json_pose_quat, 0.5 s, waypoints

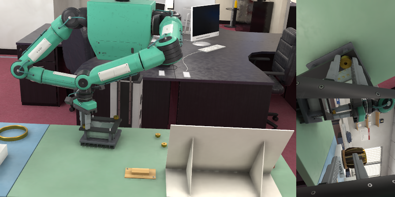R 301 -171 125, 100 0 0, 0 0 100, 30. L 544 -62 99, -1 0 -100, -62 -78 0, 23. Base. Camera 2004 375 805, -93 -11 -35, -13 99 4
{"right": {"position": [0.301, -0.171, 0.125], "rotation": [0.499, 0.500, 0.500, 0.501], "gripper": 0.030}, "left": {"position": [0.544, -0.062, 0.099], "rotation": [0.001, 0.944, -0.331, -0.003], "gripper": 0.023}, "base": [0.000, 0.000, 0.000]}

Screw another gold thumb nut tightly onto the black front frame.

{"left": {"position": [0.544, -0.062, 0.100], "rotation": [0.000, 0.923, -0.384, -0.004], "gripper": 0.000}}
